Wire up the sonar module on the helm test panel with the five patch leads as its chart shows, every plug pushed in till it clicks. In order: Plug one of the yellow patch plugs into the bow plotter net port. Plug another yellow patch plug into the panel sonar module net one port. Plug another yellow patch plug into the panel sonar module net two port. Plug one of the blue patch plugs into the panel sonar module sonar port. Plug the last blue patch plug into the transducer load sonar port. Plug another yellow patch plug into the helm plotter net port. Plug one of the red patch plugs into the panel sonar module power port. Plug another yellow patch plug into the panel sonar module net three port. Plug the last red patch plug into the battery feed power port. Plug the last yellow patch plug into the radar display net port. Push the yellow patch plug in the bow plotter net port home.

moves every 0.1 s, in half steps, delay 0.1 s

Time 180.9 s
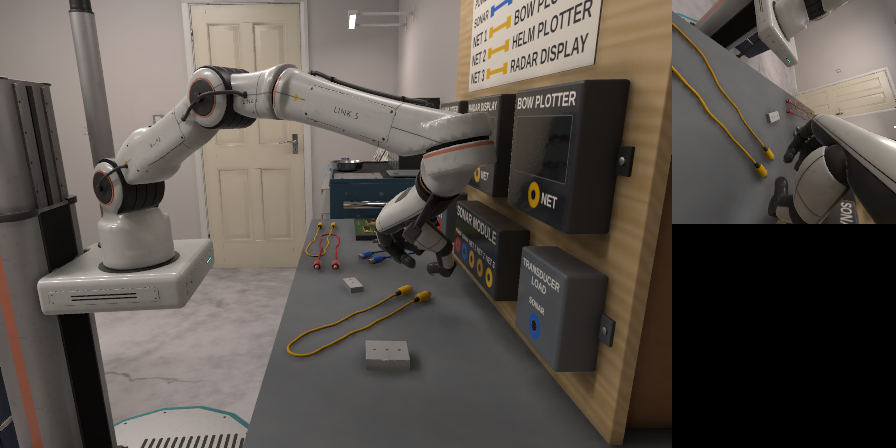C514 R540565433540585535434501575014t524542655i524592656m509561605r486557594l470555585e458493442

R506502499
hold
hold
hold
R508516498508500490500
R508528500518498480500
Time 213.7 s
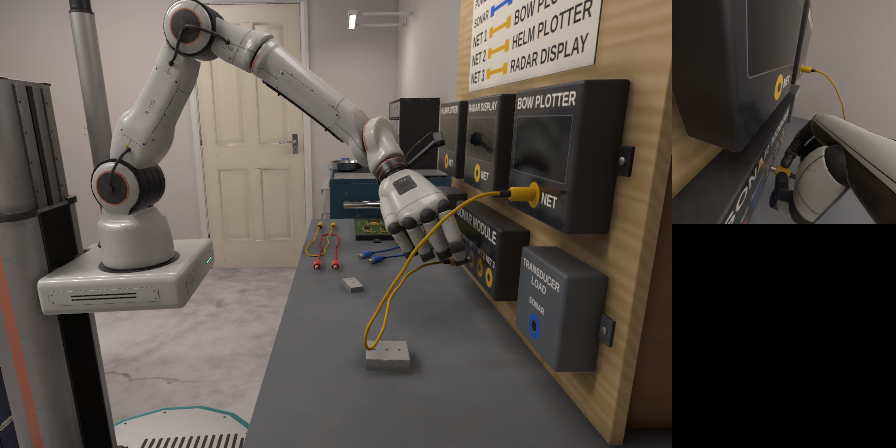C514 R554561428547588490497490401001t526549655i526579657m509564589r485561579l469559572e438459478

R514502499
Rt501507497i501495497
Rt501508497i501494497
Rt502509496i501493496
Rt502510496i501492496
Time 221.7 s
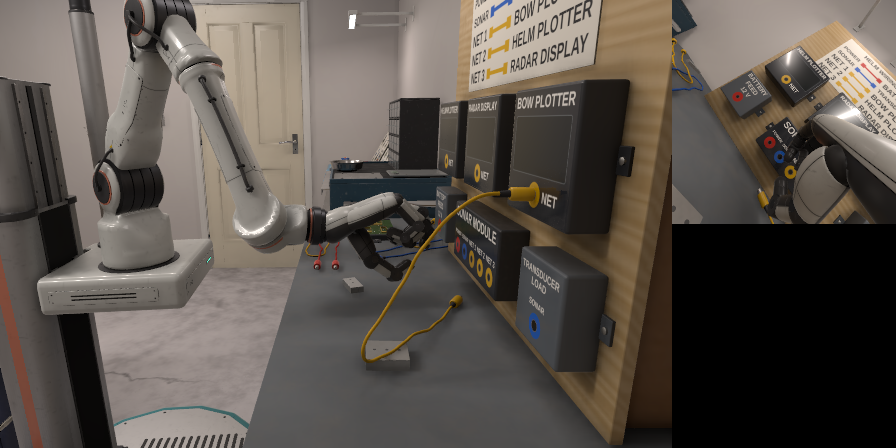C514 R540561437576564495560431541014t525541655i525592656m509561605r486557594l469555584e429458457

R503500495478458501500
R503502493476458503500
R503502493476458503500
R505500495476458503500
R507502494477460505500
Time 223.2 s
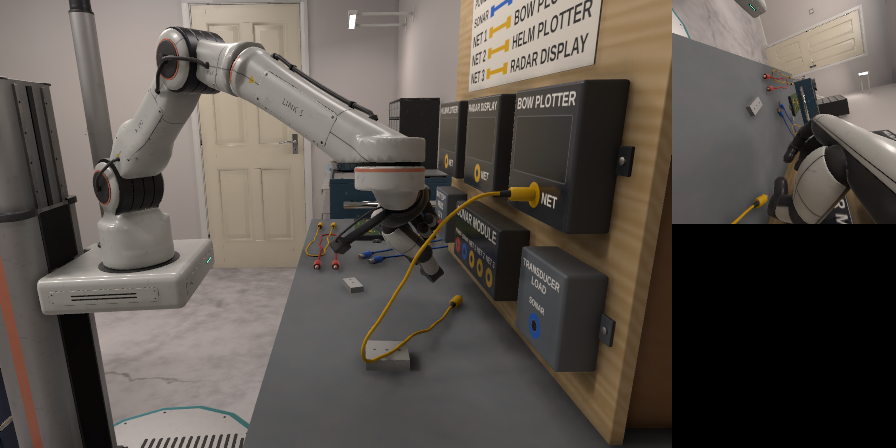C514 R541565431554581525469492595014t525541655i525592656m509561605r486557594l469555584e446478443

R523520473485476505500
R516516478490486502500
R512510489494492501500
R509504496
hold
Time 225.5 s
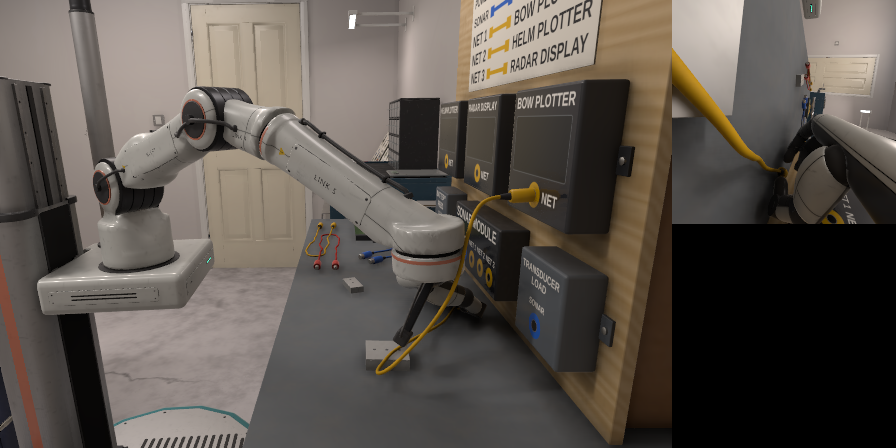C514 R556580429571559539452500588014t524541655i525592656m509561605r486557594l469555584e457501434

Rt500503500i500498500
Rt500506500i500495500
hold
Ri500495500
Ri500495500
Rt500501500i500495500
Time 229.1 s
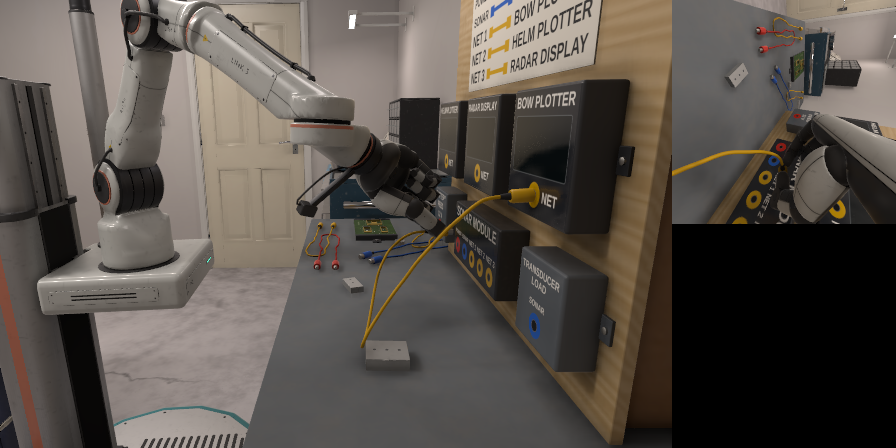C514 R546547429579560490504510599002t525550654i526582657m509564588r486562578l468560571e427457457

hold
hold
R515528501
R525552501500496500500
R529566502500494500500t501507497i502491495r499500501l501499501
R527556502500494500500t501509496i502489494
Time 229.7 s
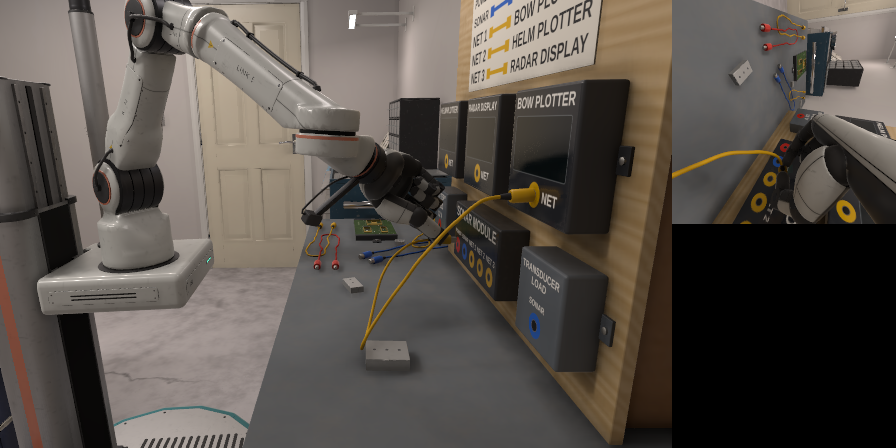C514 R548552429579560491503510599002t525550654i526582657m509565588r486562578l468560571e431460455

R525534501t501511495i503487493
R522512499t501513494i503485491
R520502500t501515493i503484490
R518502500t501511496i502487493r500500499l500500499
R516502499t500507497i502491495m500500499r500501498l500501499
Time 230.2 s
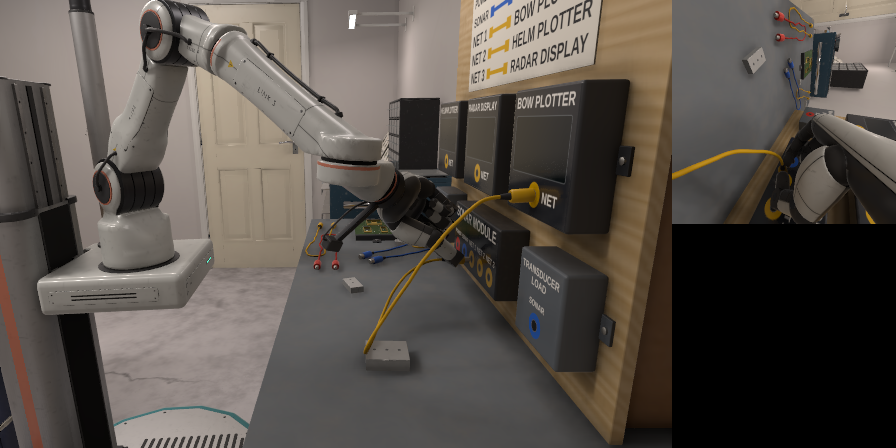C514 R554560430579560493500510599002t525550654i526582656m509565588r485562580l469559572e437465452

R514504499r500500499
Rt500509496i502489494m500499500l501500500
R510502500t500511496i502488493
R508502500t501513495i503486492
Rt501515494i503484491m500500501
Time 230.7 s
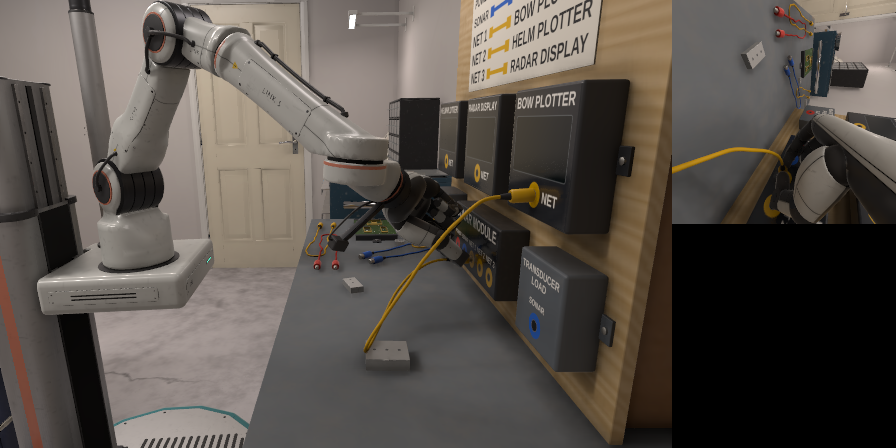C514 R556559429579560493500510599002t525550653i526581656m509564588r485561579l468560572e438466452

Rt501517493i503482490
R510502500
R514502499
R520502500
R522502499
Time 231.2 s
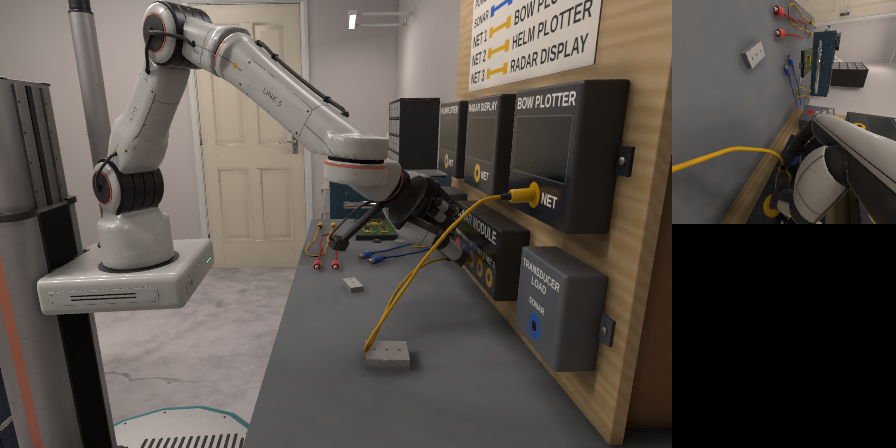C514 R556559429579560493500510599001t525550653i526581656m509564589r485561579l468560572e439466452

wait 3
R508502498t500509496i502491495
R506502499t499500500i500499500l500500501
Rt500499500i500501500l500500501
R504502499t500498500i500502500l501500500
R502500500t500498500i499502500l501500500
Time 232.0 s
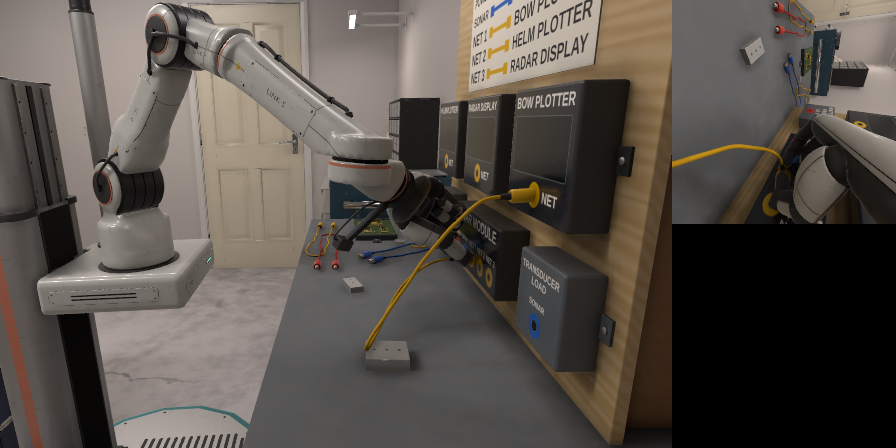C514 R558559430580560493500510599004t525548654i526582656m509564589r485561579l468560572e439467451

R492494502t500497500i499503500
R467472507498500500500t500493500i499508500m500499506r500498505l501497503
R442450516t499495501m500499508l501498504
R444444543499498504500m500500508r500497510l501497508
R460456570498494509500m500500508r500499506l501499505
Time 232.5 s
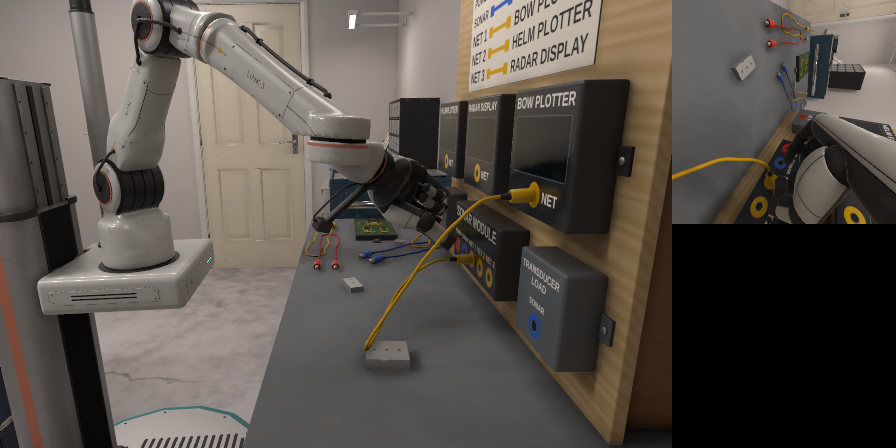C514 R549551432580560492501511599014t525542654i525591656m509563596r486559583l469557575e432461455

R480470588498492511500m500499507r500500505
R492480596501492512500m500498505r500500503l501500502
R499490600502490512500m500500503r500500503l501500502
R501496600502490510500m500500502r500500503l500500502
R505500601502490510500r500499502l500500503
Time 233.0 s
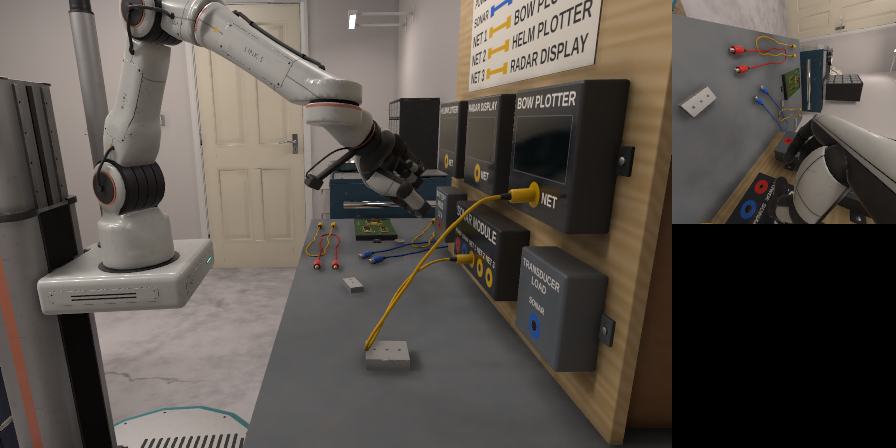C514 R543544457574567497493512599014t524542654i525592656m509562604r486558591l470556581e423453467

R507504599502490510500r500499502
R507506599504492507500
R507506599504492507500
R509508598502492508500
R511510600502492508500
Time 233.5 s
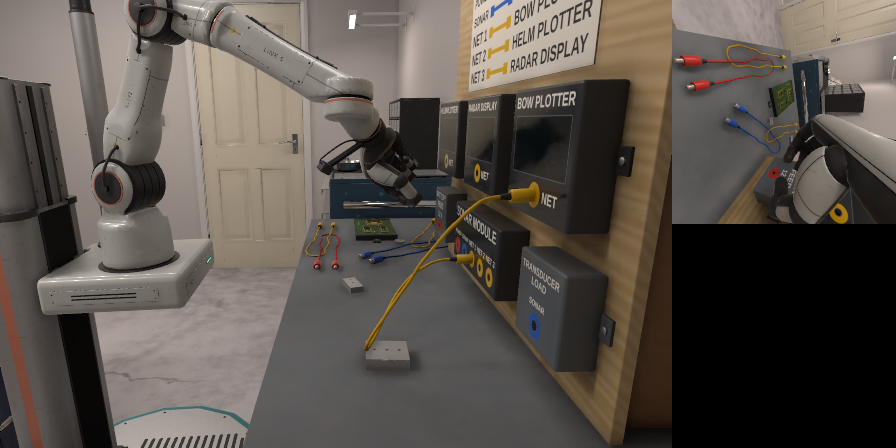C514 R543545485569573503485510598014t524542654i525592656m509561605r486557594l469556584e422451475

R511510600504490507500
R512508598504490507500
R512510598503492505500
R514510597503492505500
R517510599503492505500
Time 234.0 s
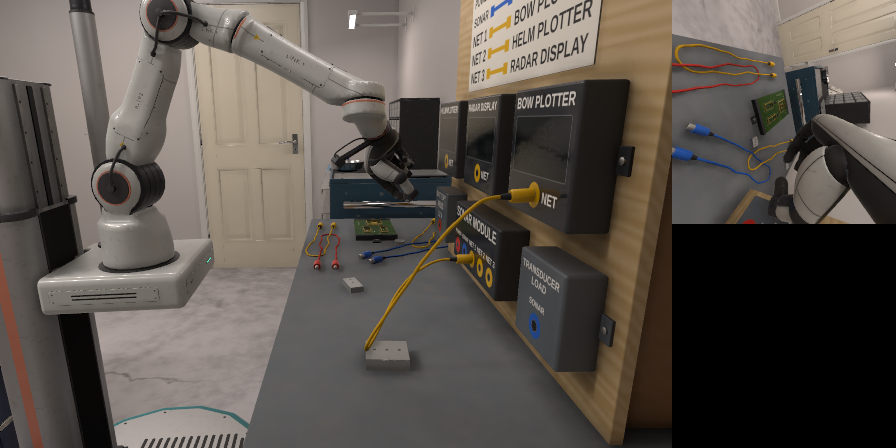C514 R545548512563577508477508597014t524542654i525592656m509561605r486557594l469556584e426452481

R520512596503492505500
R523514597501492504500
R527514597500494502500
R530514596502494502500
R534516593503492503500
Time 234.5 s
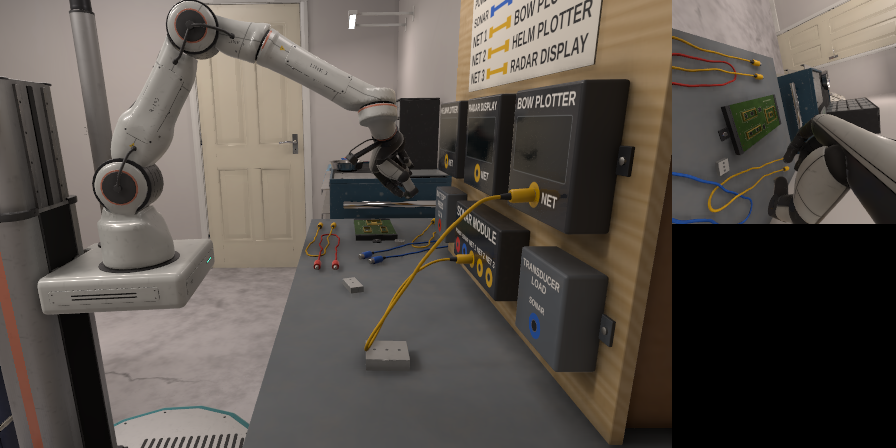C514 R549551540559580511471508596014t524542654i525592656m509561605r486557594l469556584e435456489

R539518590505490505500
R547522586507490505500
R554528583510486508500
R561536575512484510500
R565542564514484509500
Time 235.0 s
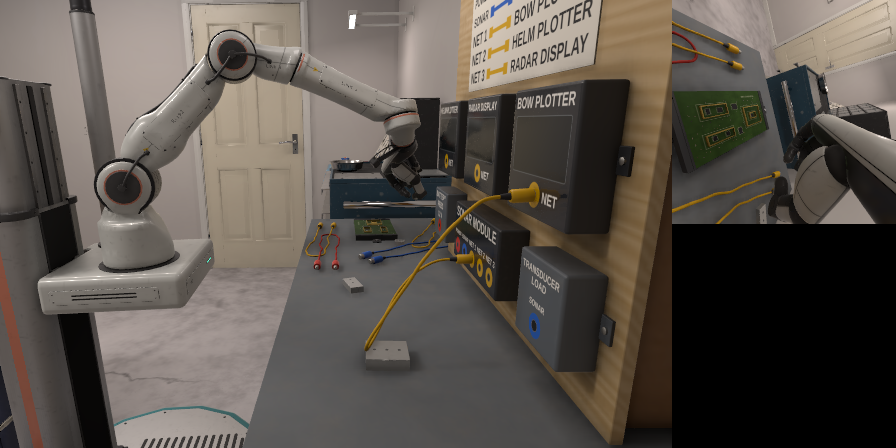C514 R559557564551584520461502592014t524542654i525592656m509561605r486557594l469556584e450469498

R563546554516484509500
R551546538516486507500
R537542521511490504500
R524528509508496500500
R515516505
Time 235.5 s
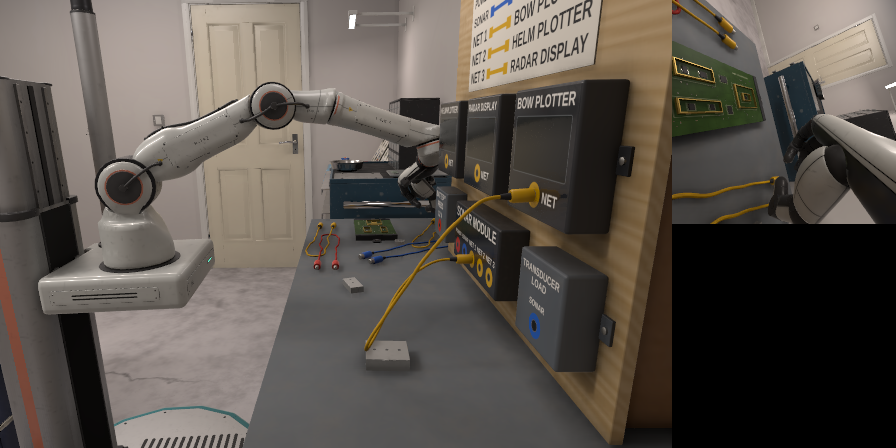C514 R569568576542585533451490587014t524542654i525592656m509561605r486557594l469556584e469495503

hold
R508504500
hold
hold
hold
R528508506502500489500
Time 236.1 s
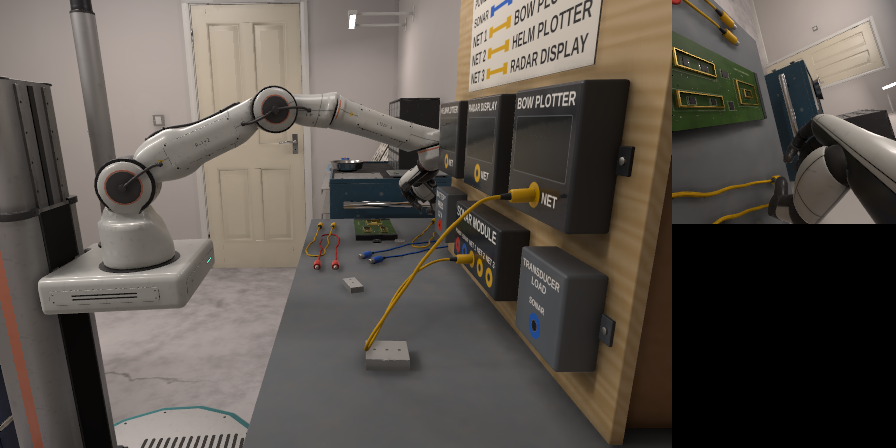C514 R569569577542584535451489586014t524542654i525592656m509561605r486557594l469556584e470497503

R548512514504502479500
R555514519505504474500
R555512519507504474500
R555514519505504474500
R557514519504504472500
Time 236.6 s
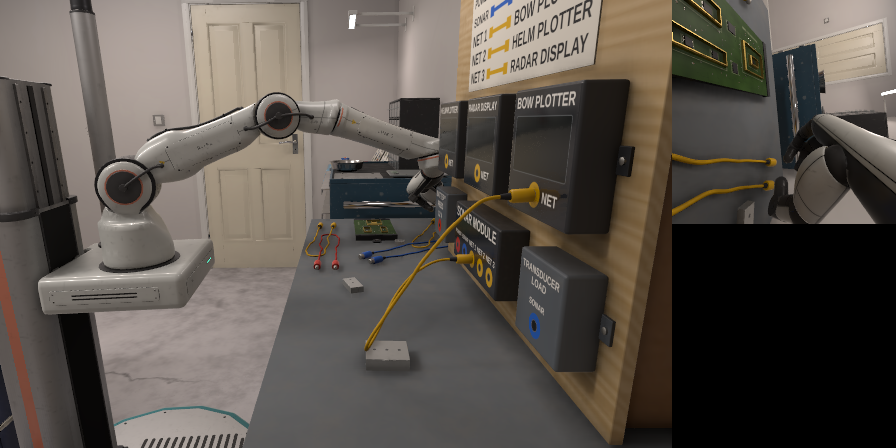C514 R581571581558573537451495587014t524542654i525592656m509561605r486557594l469556584e471500504

R557512521506504472500
R555512517505504474500
R537508511503504483500
R519504504
R509500502502500498500
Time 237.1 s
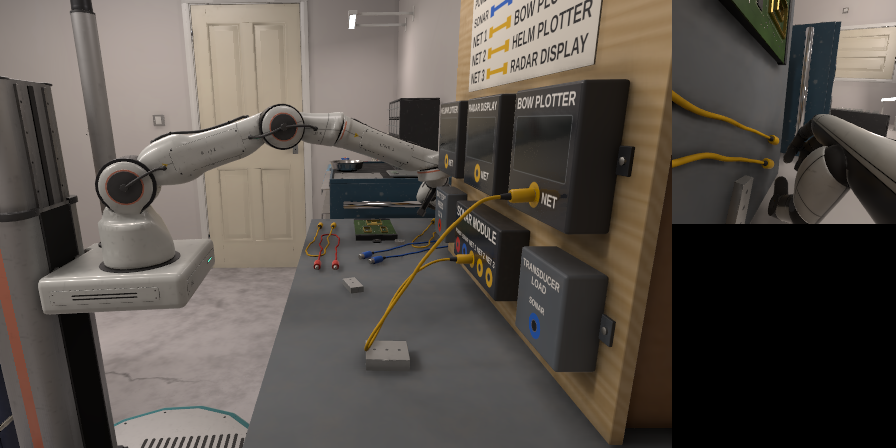C514 R592573586572559537454501589014t524542654i525592656m509561605r486557594l469556584e473506506

R508502500
R511506502
R517522505500502500500
R522536508
R518536506502502500500
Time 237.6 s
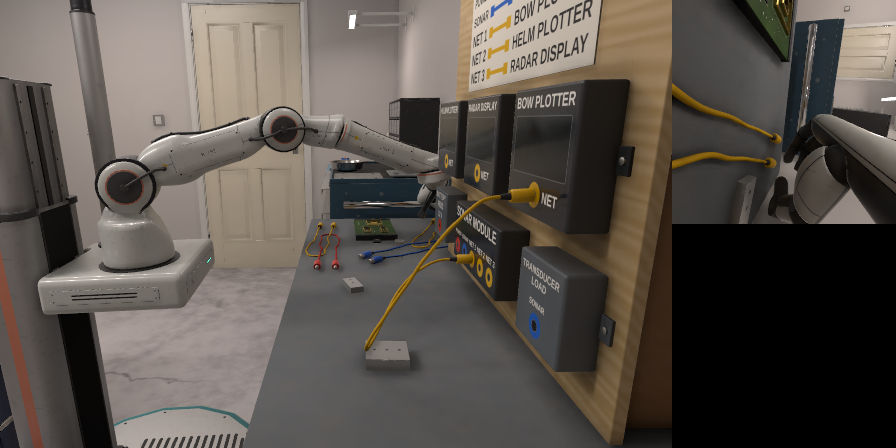C514 R593575586572559536455501589014t524542654i525592656m509561605r486557594l469556584e473508507

R510522500
R501510494500500500500
R496506489
R495504487
R497504486
